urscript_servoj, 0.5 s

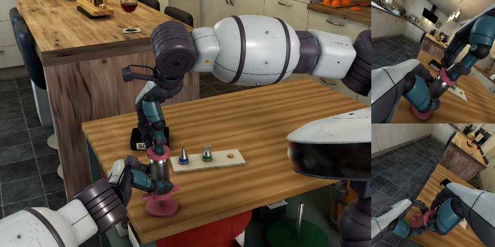R joints 145 21 -86 100 -95 91 -101, 702 105 177, -21 2 -98, 98 1 -21, 32, tips 22 31 153, 29 83 154, 6 84 154. L joints 113 70 -79 133 38 -35 124, 695 107 85, 22 -86 -47, -97 -25 0, 39, tips 21 -26 153, 29 -85 155, 6 -85 154. Torso joints 274. Camera -120 368 647, 83 -34 -44, -39 -92 -3
servoj([2.5352, 0.3646, -1.5023, 1.7506, -1.6630, 1.5966, -1.7553]) # right
rq_move(187) # right
set_thumb([0.022, 0.031, 0.153]) # right
set_index([0.029, 0.083, 0.154]) # right
set_middle([0.006, 0.084, 0.154]) # right
servoj([1.9694, 1.2243, -1.3849, 2.3132, 0.6698, -0.6157, 2.1711]) # left
rq_move(172) # left
set_thumb([0.021, -0.026, 0.153]) # left
set_index([0.029, -0.085, 0.155]) # left
set_middle([0.006, -0.085, 0.154]) # left
set_torso([0.274])

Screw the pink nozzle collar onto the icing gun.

servoj([2.5361, 0.3643, -1.5014, 1.7496, -1.6623, 1.5974, -1.7557]) # right
rq_move(173) # right
set_thumb([0.022, 0.027, 0.153]) # right
set_index([0.029, 0.088, 0.154]) # right
set_middle([0.006, 0.088, 0.154]) # right
servoj([1.9683, 1.2246, -1.3845, 2.3136, 0.6677, -0.6150, 2.1729]) # left
rq_move(204) # left
set_thumb([0.022, -0.058, 0.144]) # left
set_index([0.029, -0.064, 0.149]) # left
set_middle([0.007, -0.075, 0.151]) # left
